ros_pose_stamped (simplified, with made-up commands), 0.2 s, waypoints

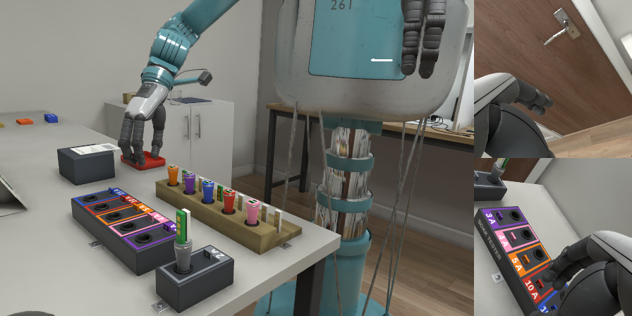R 400 -341 119, 0 0 -100, 100 -2 0, 36, tips 15 22 124, 24 73 125, 6 73 125. L 464 92 310, 0 0 -100, -100 0 0, 96, tips 15 12 123, 21 -106 124, 4 -106 125. Base. Camera 947 70 313, -89 -36 -28, -39 92 4
right_pose: {position: {x: 0.3997, y: -0.3410, z: 0.1188}, orientation: {x: 0.713, y: 0.702, z: -0.001, w: 0.002}}
right_gripper: {position: 0.0365}
right_thumb: {thumb_x: 0.0149, thumb_y: 0.0215, thumb_z: 0.1241}
right_index: {index_x: 0.0238, index_y: 0.0726, index_z: 0.1254}
right_middle: {middle_x: 0.0064, middle_y: 0.0735, middle_z: 0.1250}
left_pose: {position: {x: 0.4637, y: 0.0921, z: 0.3098}, orientation: {x: 0.707, y: -0.707, z: 0.000, w: 0.000}}
left_gripper: {position: 0.0960}
left_thumb: {thumb_x: 0.0152, thumb_y: 0.0120, thumb_z: 0.1231}
left_index: {index_x: 0.0212, index_y: -0.1057, index_z: 0.1242}
left_middle: {middle_x: 0.0041, middle_y: -0.1062, middle_z: 0.1253}
base: {forward: 0.0000, left: 0.0000, turn_left: 0.000}

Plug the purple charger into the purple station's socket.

right_pose: {position: {x: 0.3951, y: -0.3338, z: 0.1198}, orientation: {x: 0.672, y: 0.741, z: 0.000, w: 0.002}}
right_gripper: {position: 0.0327}
right_thumb: {thumb_x: 0.0149, thumb_y: 0.0235, thumb_z: 0.1241}
right_index: {index_x: 0.0238, index_y: 0.0699, index_z: 0.1255}
right_middle: {middle_x: 0.0064, middle_y: 0.0705, middle_z: 0.1250}
base: {forward: 0.0000, left: 0.0001, turn_left: 0.000}
